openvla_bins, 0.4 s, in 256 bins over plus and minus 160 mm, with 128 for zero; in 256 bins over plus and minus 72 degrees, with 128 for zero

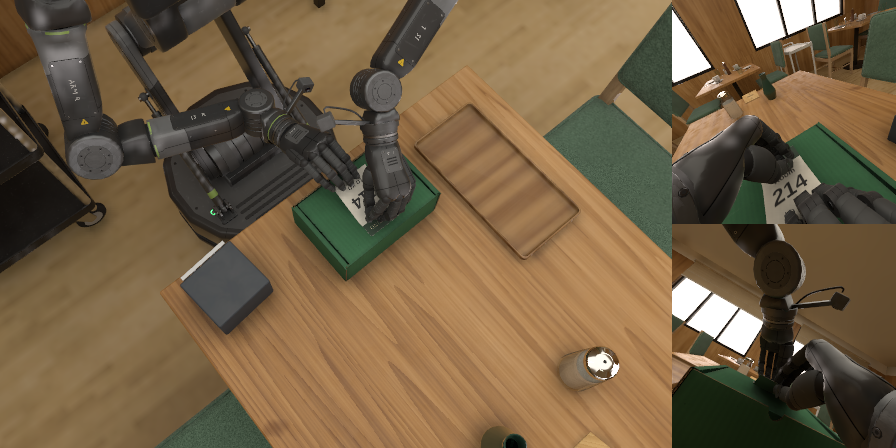R 26 -88 1131, 70 68 21, 28 2 -96, 0, tips 15 37 125, 21 52 125, 4 52 126, -12 51 121, -27 51 109. L 64 -19 1117, -20 62 76, -48 -74 47, 0, tips 15 -41 124, 21 -51 126, 4 -49 125, -12 -49 121, -27 -53 109. Base. Camera 1891, -1 -35 -94

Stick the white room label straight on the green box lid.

127 126 129 128 128 128 64 128 119 127 128 136 128 128 137 127 128 138 128 127 137 128 128 128 128 128 128 128 0 128 128 128 128 128 128 128 128 128 128 128 128 128 128 128 128 128 128
